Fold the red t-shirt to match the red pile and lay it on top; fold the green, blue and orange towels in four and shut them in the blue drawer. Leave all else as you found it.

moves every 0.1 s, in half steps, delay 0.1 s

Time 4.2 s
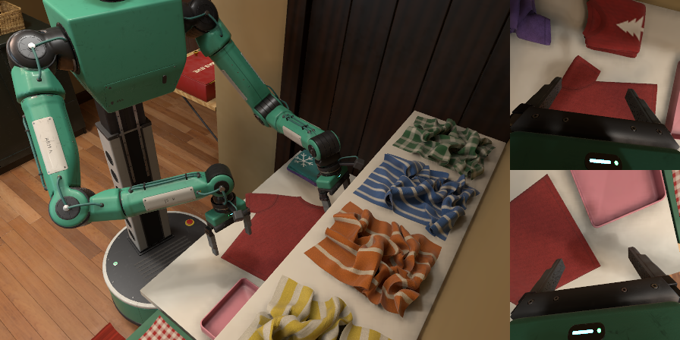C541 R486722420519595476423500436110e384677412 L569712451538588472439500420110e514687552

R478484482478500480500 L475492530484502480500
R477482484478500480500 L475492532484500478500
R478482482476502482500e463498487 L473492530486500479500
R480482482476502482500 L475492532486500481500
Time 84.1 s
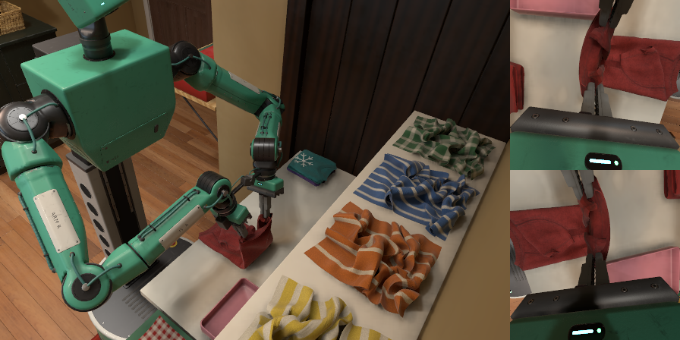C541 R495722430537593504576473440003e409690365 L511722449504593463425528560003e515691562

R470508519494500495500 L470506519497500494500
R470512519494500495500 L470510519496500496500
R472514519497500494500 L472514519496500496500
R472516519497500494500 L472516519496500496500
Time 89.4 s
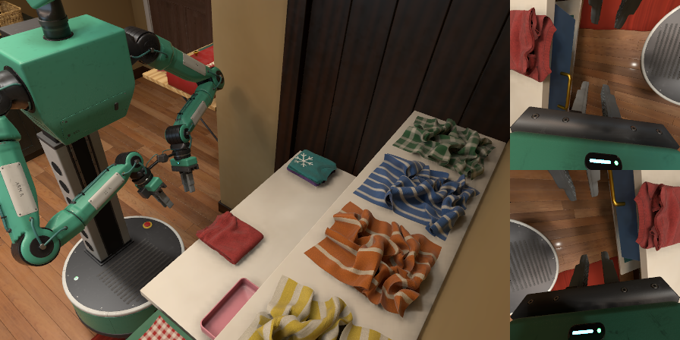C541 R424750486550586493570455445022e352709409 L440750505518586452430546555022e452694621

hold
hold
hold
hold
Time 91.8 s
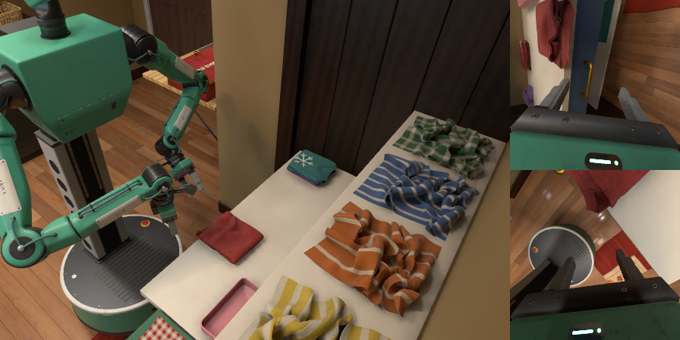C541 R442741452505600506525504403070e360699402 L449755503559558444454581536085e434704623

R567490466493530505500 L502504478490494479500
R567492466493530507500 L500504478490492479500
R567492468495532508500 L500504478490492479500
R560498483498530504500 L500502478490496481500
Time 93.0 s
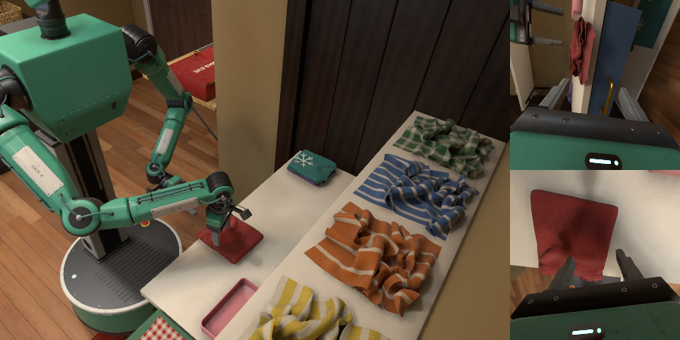C541 R480743445500600501461500408070e392691424 L449757489577519439485598512085e420719609

R554506505498528500500 L494500477489500485500
R554506503500528500500 L496500478489500485500
R548506502500526498500 L498500480491502487500
R528502503500516498500 L495500487495502493500
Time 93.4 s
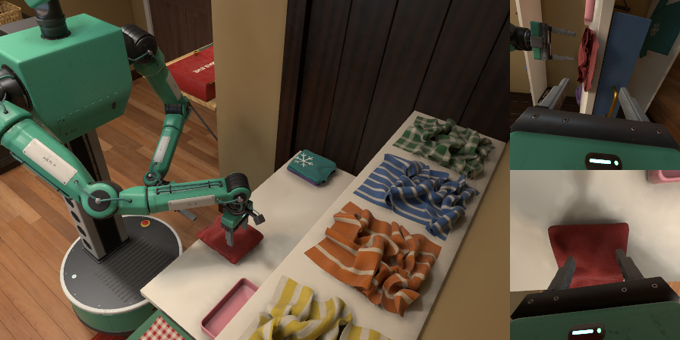C541 R494745446499600500440500420070e402684434 L449757483578505438496600503085e419722603

L496498496498500498500
hold
hold
R496508502
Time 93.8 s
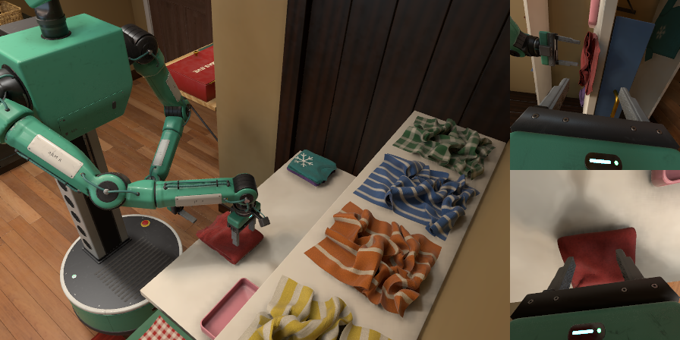C541 R495745446500600500438500422070e403683435 L448757483578504438497600502085e419722603

R494516503
R490518503
R488518501
R490518503
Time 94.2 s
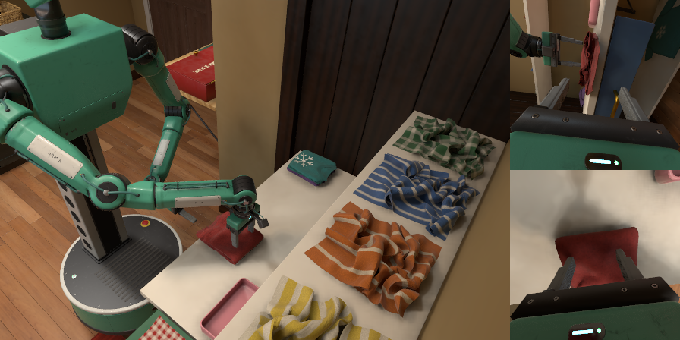C541 R494749446500600500438500422070e402685436 L448757483578504438497600502085e419722603

R492516503
R492518503
R490518503
hold
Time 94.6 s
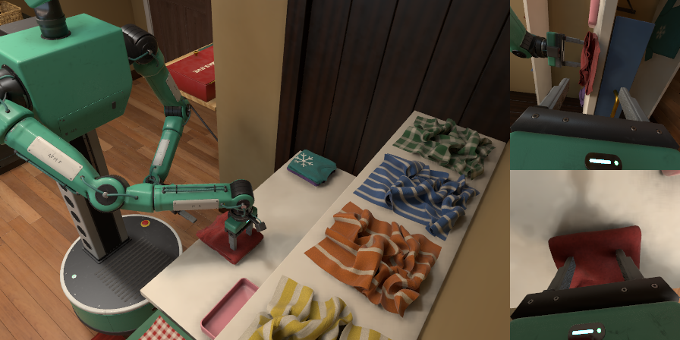C541 R493754447500600500438500421070e401687437 L448757483578504438497600502085e419722603

hold
R498498500
hold
hold
R498500500
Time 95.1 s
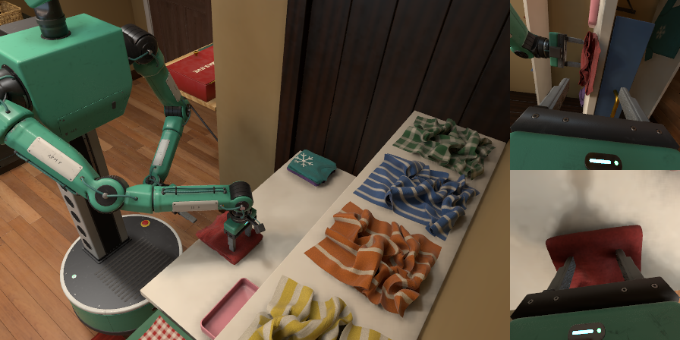C541 R492755447500600500438500421070e401687437 L448757483578504438497600502085e419722603

hold
R496500500
hold
hold
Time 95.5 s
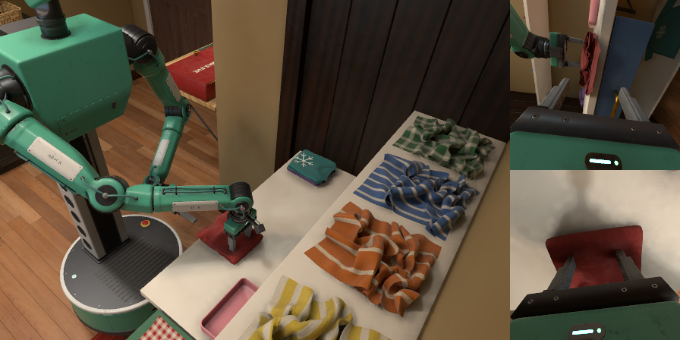C541 R492755447500600500438500421070e401687437 L448757483578504438497600502085e419722603

hold
hold
hold
R498498502
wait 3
R496500500
R496502500
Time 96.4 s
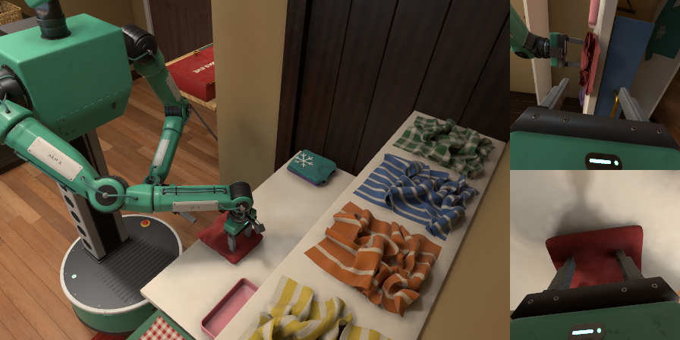C541 R492755447500600500438500421070e401687437 L448757483578504438497600502085e419722603

hold
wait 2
R498502500
hold
hold
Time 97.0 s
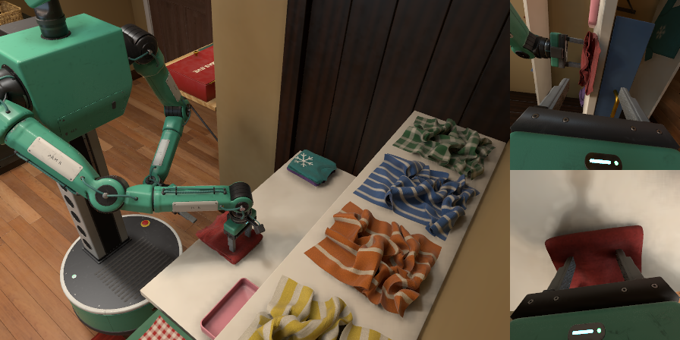C541 R492756447500600500438500421070e401687437 L448757483578504438497600502085e419722603

R496500500
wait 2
R496502500
R496504500
hold
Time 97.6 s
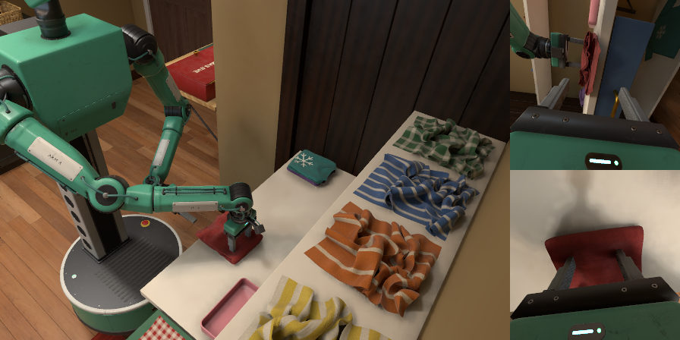C541 R492756447500600500438500421070e401687437 L448757483578504438497600502085e419722603

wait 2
R491502505
R485502509
R483502510e491508491
R483502510
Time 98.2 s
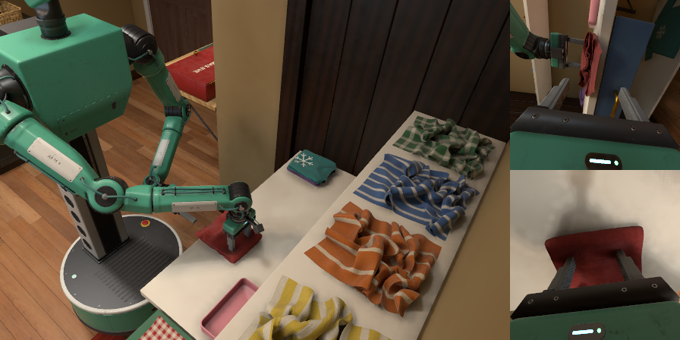C541 R491756449500600500438500421070e399689436 L448757483578504438497600502085e419722603

R483502508
R481504510
R481502510
R483502510
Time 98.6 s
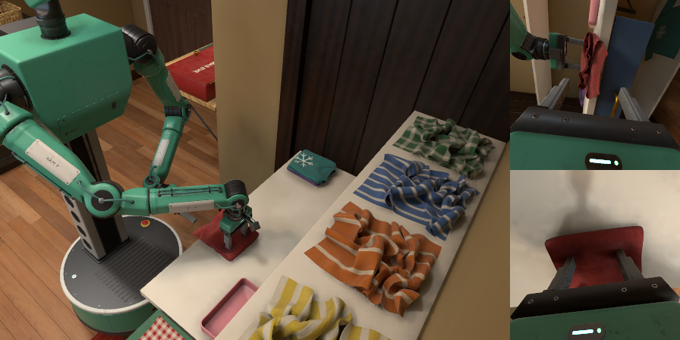C541 R488756451500600500438500421070e396691434 L448757483578504438497600502085e419722603

R483504508
R481502508
R481502510
R483502510
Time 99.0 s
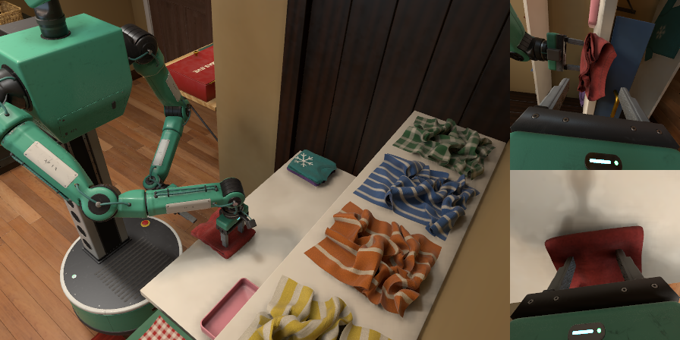C541 R485756453500600500438500421070e394694433 L448757483578504438497600502085e419722603

R483502510
R483504510
R483504508
R483502508
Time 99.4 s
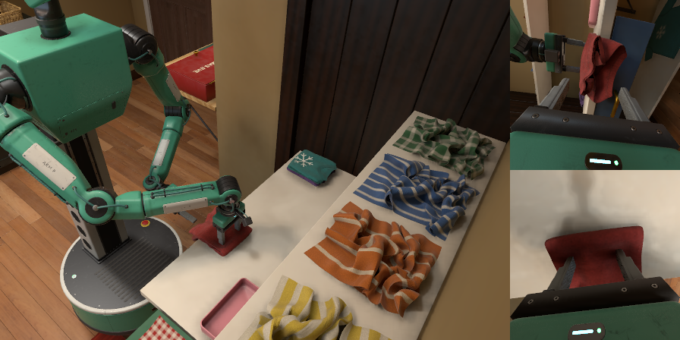C541 R482756456500600500438500421070e392696433 L448757483578504438497600502085e419722603

R487502505
hold
hold
hold
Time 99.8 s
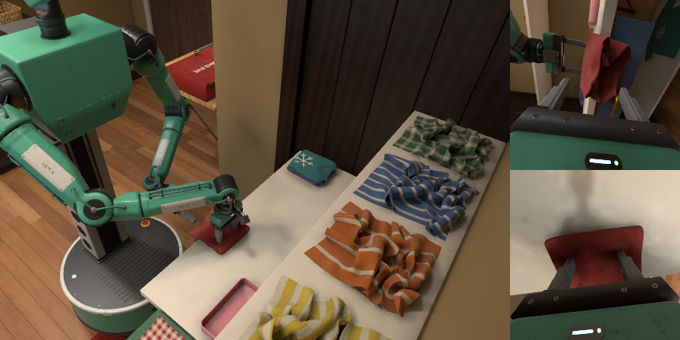C541 R481756456500600500438500421070e391697433 L448757483578504438497600502085e419722603

hold
hold
hold
hold
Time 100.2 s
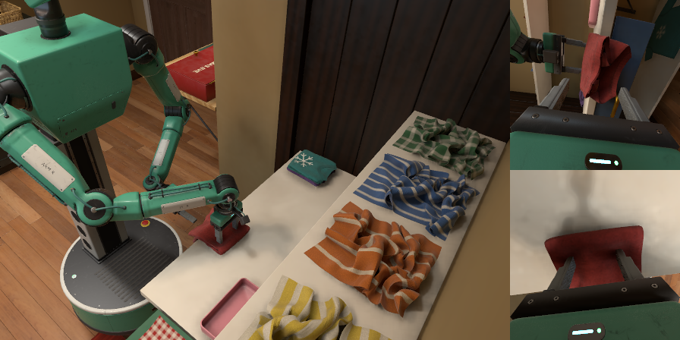C541 R481756456500600500438500421070e391697433 L448757483578504438497600502085e419722603

hold
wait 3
L496510496497500494503
L497520494491500489504
L499522494489500487500
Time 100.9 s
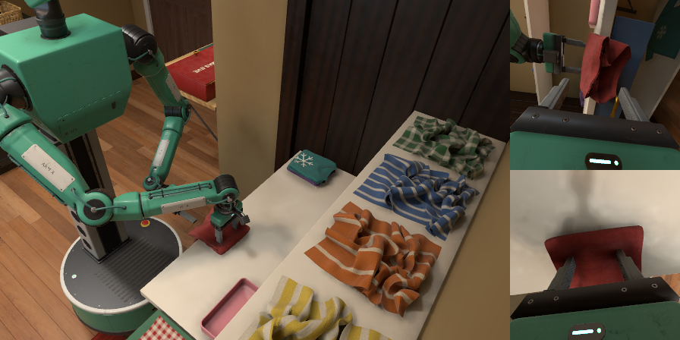C541 R481756456500600500438500421070e391697433 L448759482578500438500600500089e419723600

L502520496491500487500
L502520498491500487500
L502518496491500489503
L505514494491500489500
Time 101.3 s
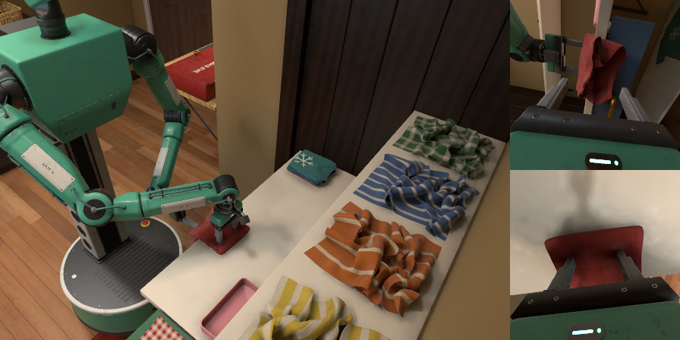C541 R481756456500600500438500421070e391697433 L449764482578488438510599492092e419725595

L507512495491500487500
L505512494491500489500
L507508493491500489503
L507504493491500489500
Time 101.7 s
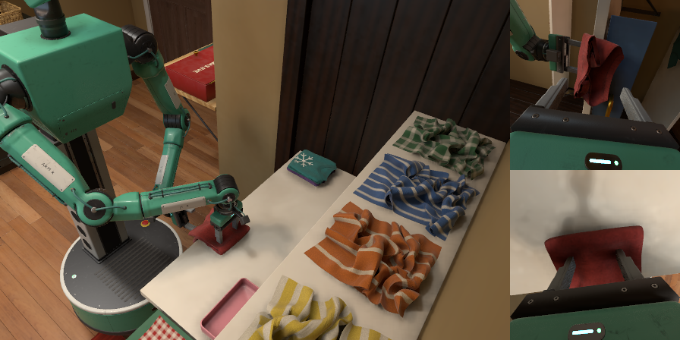C541 R481756456500600500438500421070e391697433 L450767480576477440518597485095e420727588

L507502493491500489500
L511500491491500487500
L513500487491500487503
L515498485491500487500
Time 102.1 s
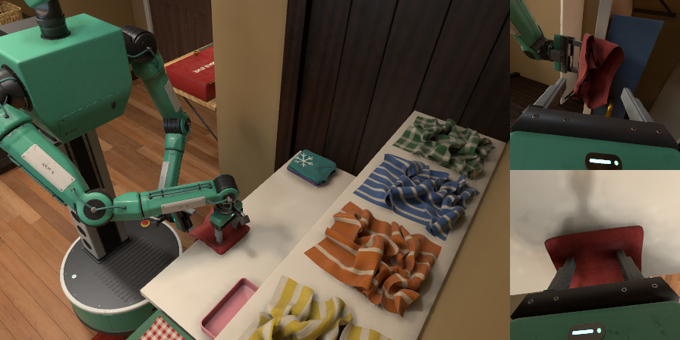C541 R481756456500600500438500421070e391697433 L453768478573465442527594478098e421728581

L520496484489500487500
L520494482489500487500
L518494484493500489500
L515494487495500491500
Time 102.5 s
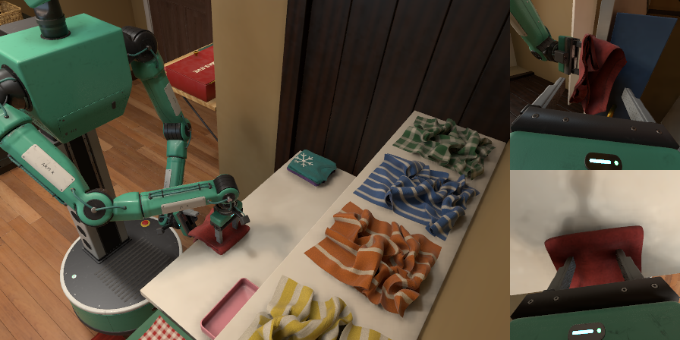C541 R481756456500600500438500421070e391697433 L457767475569454445536589471098e423729572

L511492493497500494500
L505490494
L500488498498498500497
L500482500
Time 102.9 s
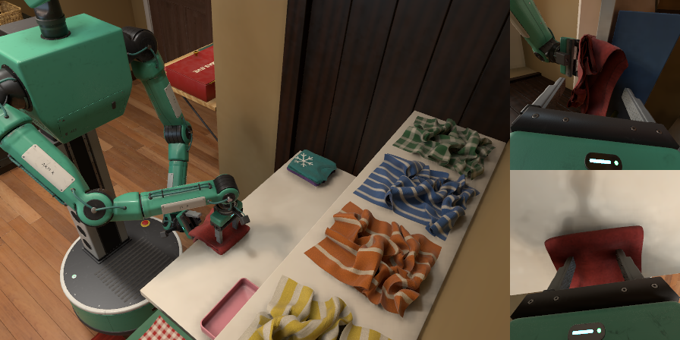C541 R481756456500600500438500421070e391697433 L460765473568450446539587469095e424729570

L500478498500500500496
L500476498
L500476498500500500495
L500478498
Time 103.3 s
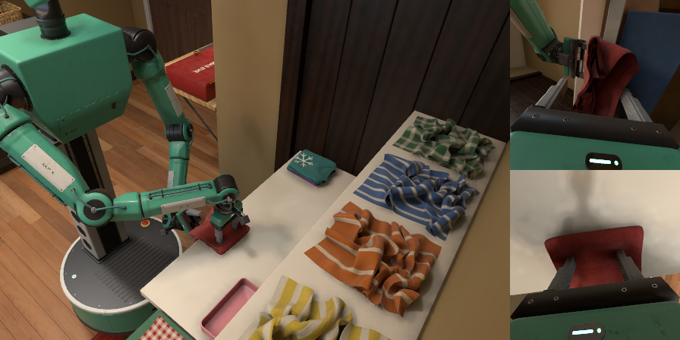C541 R481756456500600500438500421070e391697433 L460761473568450446539587469086e426728573

L500478498500500500497
L502482498
L502486496502500500496
L502486496504500504500
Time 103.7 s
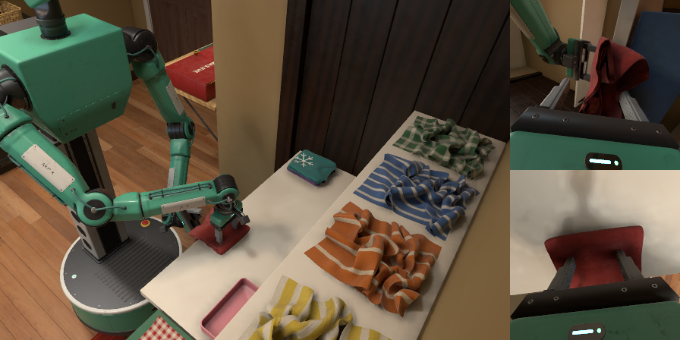C541 R481756456500600500438500421070e391697433 L461757472568451446539587469079e427727576

L502486496507500509496
L505486494509502511500
L507488495511500515496
L507490495514500517500
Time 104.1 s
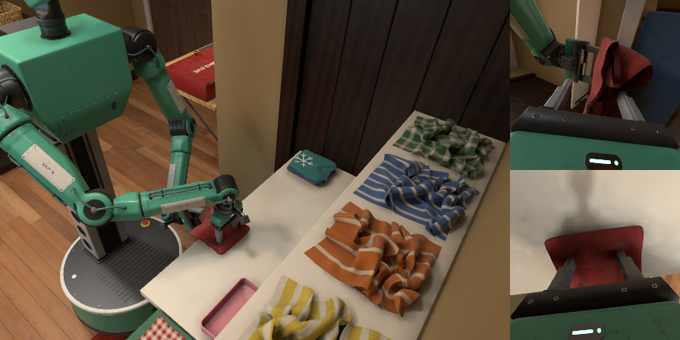C541 R481756456500600500438500421070e391697433 L462755471571459443532591474071e428726581

L505490494516500520495
L507490493518500522500
L507494493520500524496
L509496493520500526500
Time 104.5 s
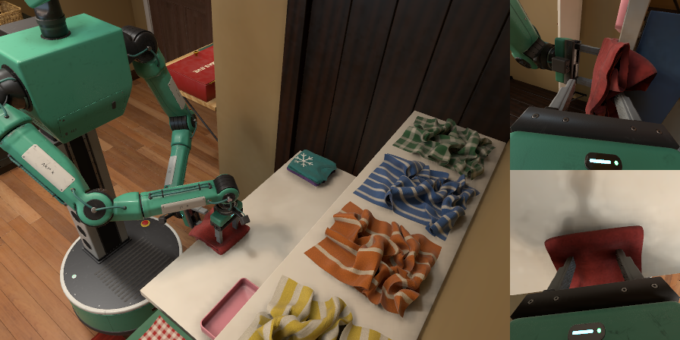C541 R481756456500600500438500421070e391697433 L464753470577479439517598487062e427725588

L505496492518500526500
L503496494511500515500
hold
hold
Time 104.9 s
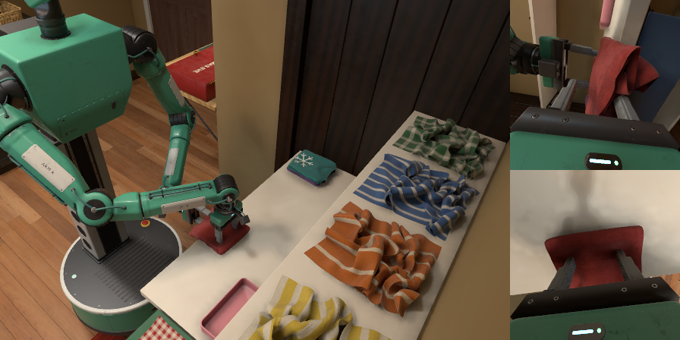C541 R481756456500600500438500421070e391697433 L465752468578496438503600498062e426725591

hold
hold
L489502507496500496506
L483504512493500489512
L481506514493500489500
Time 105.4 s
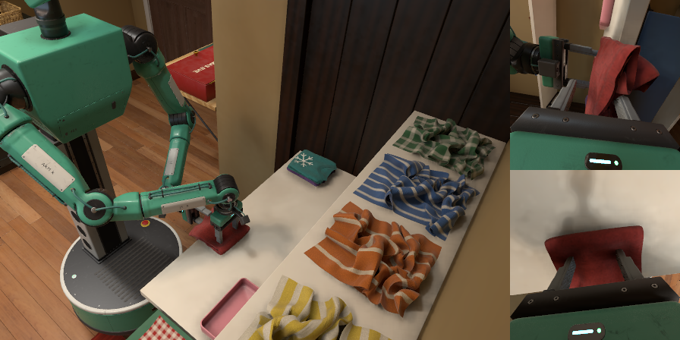C541 R481756456500600500438500421070e391697433 L464753470578493438505600496074e425725591

L483504512493500489505
L483504512491500489500
L483504510491500489504
L485504509493500491500
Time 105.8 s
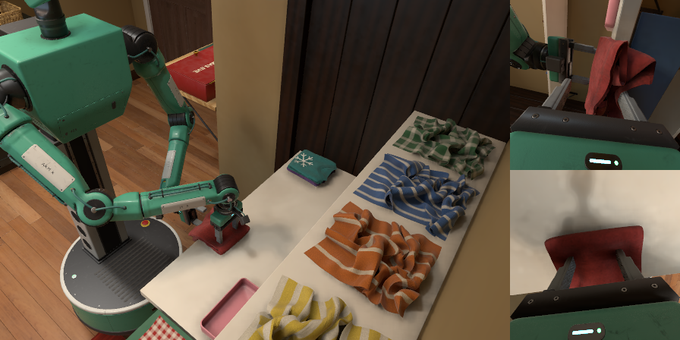C541 R481756456500600500438500421070e391697433 L461754472577483439513599489083e425725590

L485504507495500491500
R500502496 L487504507495500491500
R503502494 L489502505495500491504
R505502492 L491502505495500493500
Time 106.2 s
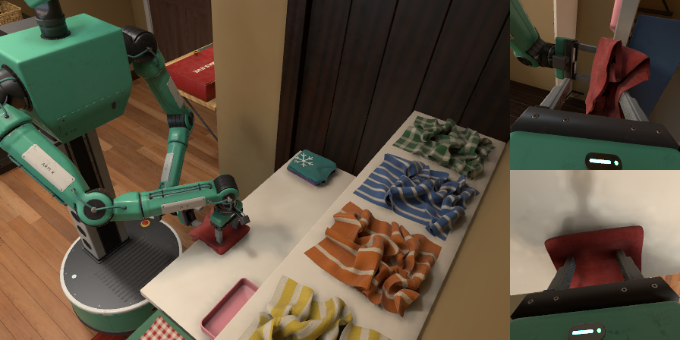C541 R481756456500600501438500421070e392696433 L458756474576475440519597485087e424726589

R507502491 L494502503495500493500
R509502491 L494502503495500493500
R507502489 L494500503495500493500
R507502489 L496500504497500494500
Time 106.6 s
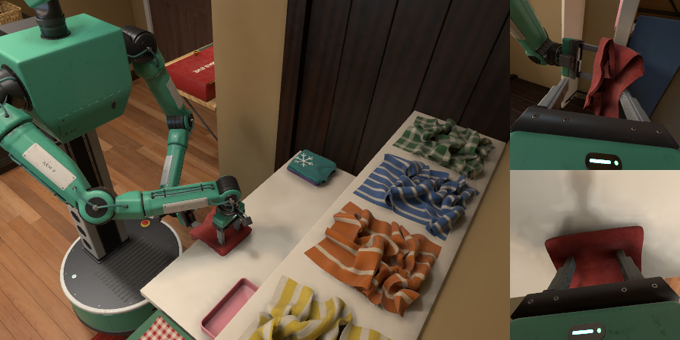C541 R483756455500600501438500421070e393695434 L457756475575469441524595481087e424726587

R507502491 L496502502496500496503
R507502491 L496502502496500496500
R507502491 L496500502496500496500
R507502491 L496500502496500496500
